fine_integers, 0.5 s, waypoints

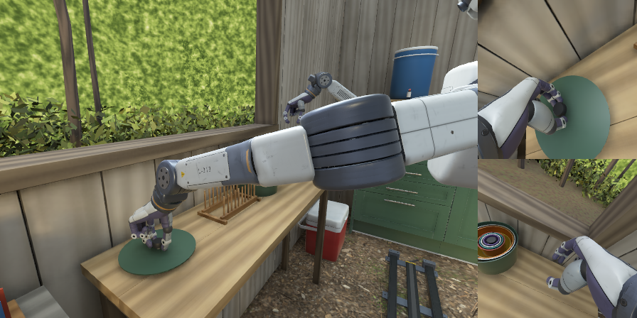R 631 -263 286, 1 26 -97, 100 0 1, 38, tips 15 21 125, 24 73 126, 6 73 125, -10 41 66, -21 39 60. L 679 487 25, 0 0 -100, -100 -9 0, 27, tips 15 -24 124, 24 -66 125, 6 -64 125, -10 -40 66, -22 -39 60. Base. Camera 226 785 362, 55 -80 -24, -82 -57 0
63124,-26291,28563,-20861,-20840,-2790,3752,1512,2073,12458,2354,7328,12580,646,7323,12545,-974,4060,6593,-2139,3923,5973,67894,48731,2463,-23168,21198,-7,2658,1525,-2380,12436,2373,-6645,12497,624,-6431,12550,-966,-4041,6615,-2158,-3927,5980,0,0,0

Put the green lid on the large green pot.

63117,-26304,28591,-20860,-20842,-2790,3754,1523,2050,12460,2349,7310,12577,639,7349,12603,-976,4061,6597,-2119,3923,5984,67875,45115,8301,-23037,21347,-15,879,1619,-3815,12121,2299,-5767,12364,629,-6033,12359,-962,-4038,6134,-2001,-3929,5560,0,-5,0
